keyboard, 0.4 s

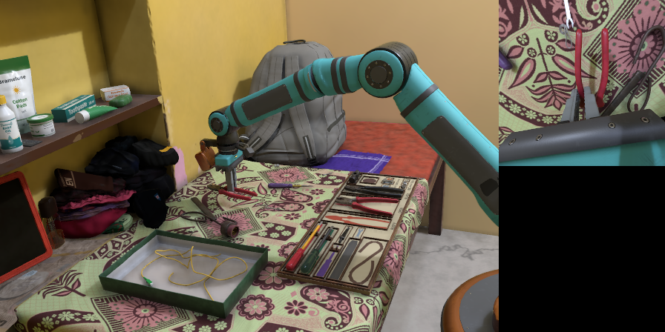R -112 664 1536, 0 100 0, -40 0 -92, 11. Base. Camera 725, -3 36 93, 100 8 0

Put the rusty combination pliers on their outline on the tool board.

> r4 x11
